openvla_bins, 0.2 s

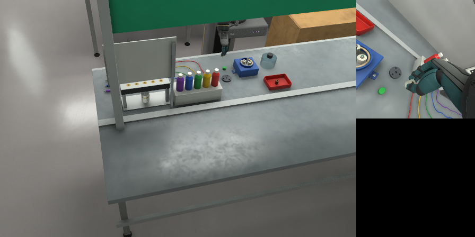R 244 -356 1845, -4 67 74, -1 74 -67, 10, tips 14 25 104, 20 46 106, 6 49 106. Base. Camera 1249, 3 -67 -74

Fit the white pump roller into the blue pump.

160 121 131 130 82 79 0 128 128 128 128 128 128 128 128 128 128 128 128
